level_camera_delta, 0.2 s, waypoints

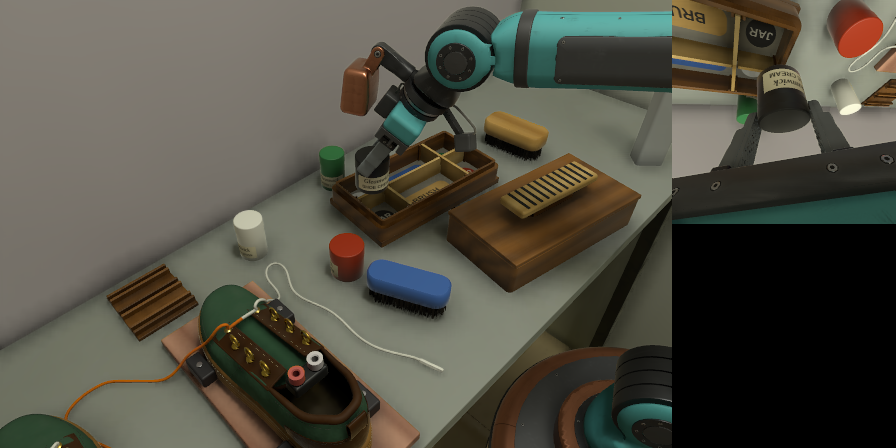R 38 482 689, -50 84 20, -39 -1 -92, 53. Camera 629, -3 67 74, 100 4 0

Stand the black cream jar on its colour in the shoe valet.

R520528505501505499495
